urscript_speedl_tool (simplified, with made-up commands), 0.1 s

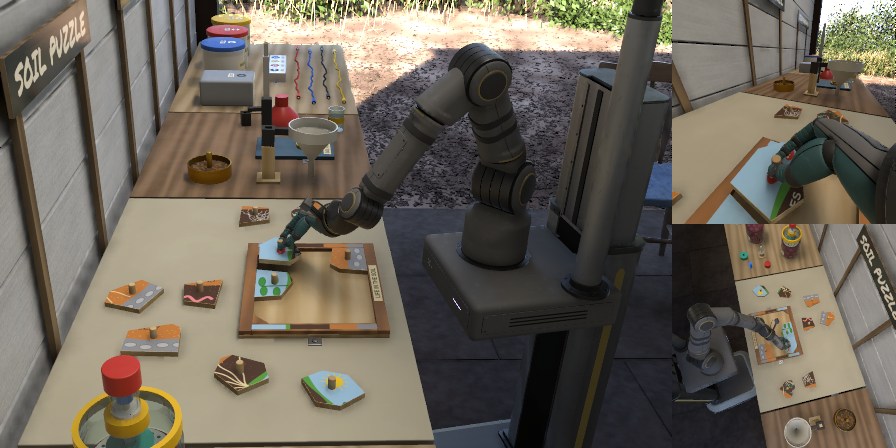R -83 724 1301, -69 72 -7, -11 0 99, 1, tips 14 30 104, 14 50 105, 6 38 52. Base. Camera 1630, 1 46 89, 100 -3 0

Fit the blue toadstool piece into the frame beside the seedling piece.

speedl(in_tool([-0.005, -0.001, 0.005, 0.00, 0.00, 0.00]), a=5)
rq_move(255)
set_thumb([0.000, 0.000, 0.000])
set_index([0.000, 0.000, 0.000])
set_middle([0.000, 0.000, 0.000])
set_base([0.000, 0.000, 0.00])
